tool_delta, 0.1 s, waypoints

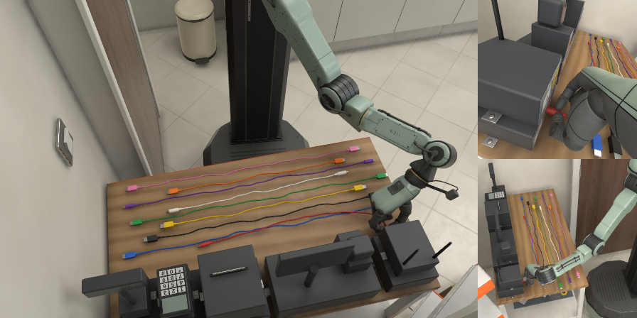R 412 1084 458, 6 92 -39, -99 0 -15, 0, tips 21 44 129, 24 70 132, 8 54 76, -14 51 68. Base. Camera 1108, -1 84 55, 100 2 0

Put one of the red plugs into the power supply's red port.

R500500500500500500505t500496499i499505499m500500500r500500500 B500500500
